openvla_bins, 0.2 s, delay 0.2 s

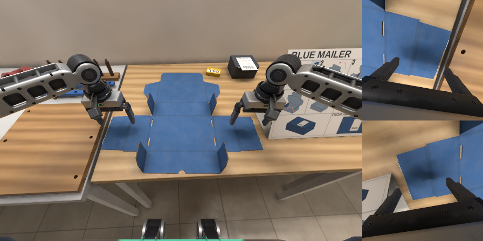R 243 4 524, -4 61 79, -100 -2 -3, 110. L -236 0 534, 4 62 79, -100 2 4, 110. Base. Head 0 52. Camera 474, 0 -62 -79

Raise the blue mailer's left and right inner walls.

128 128 128 128 128 128 255 128 128 128 128 128 128 254 128 128 128 128 128
